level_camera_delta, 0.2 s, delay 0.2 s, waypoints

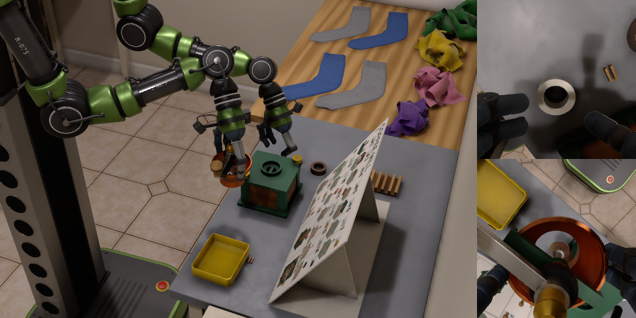R -29 922 1114, 0 100 0, -38 0 93, 86, tips 0 -52 145, 12 51 147, -12 51 147. L 92 1070 1334, 0 100 0, 55 0 -83, 46, tips 0 32 130, 12 -31 130, -12 -31 131. Camera 1116, -1 64 77, 100 1 0

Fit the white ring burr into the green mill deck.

R500499500501501500486t500538494i500468496m500468496 L498523501500500500501t500500500i500500500m500500500
